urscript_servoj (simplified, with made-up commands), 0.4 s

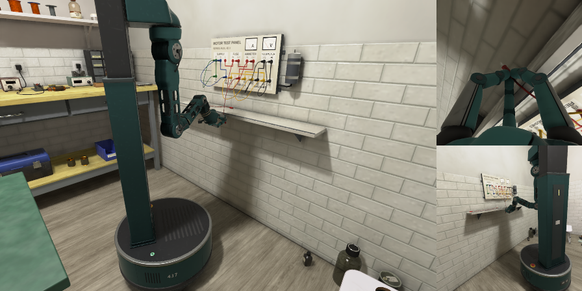R joints -43 -7 125 -8 -90 13, 429 249 754, 83 42 -36, 31 18 93, 3, tips 0 -8 151, 9 5 153, -9 5 152. Torso joints 518. Base. Camera -40 -1054 1133, 30 88 -37, 95 -32 1
servoj([-0.7436, -0.1148, 2.1816, -0.1439, -1.5795, 0.2292])
rq_move(250)
set_thumb([0.000, -0.008, 0.151])
set_index([0.009, 0.005, 0.153])
set_middle([-0.009, 0.005, 0.152])
set_torso([0.518])
set_base([0.000, 0.000, 0.0000])

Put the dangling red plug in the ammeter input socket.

servoj([-0.7124, -0.1963, 2.2749, -0.1184, -1.5448, 0.0683])
rq_move(255)
set_thumb([0.000, -0.004, 0.149])
set_index([0.002, 0.001, 0.148])
set_middle([-0.002, 0.001, 0.148])
set_base([0.000, 0.000, 0.0001])
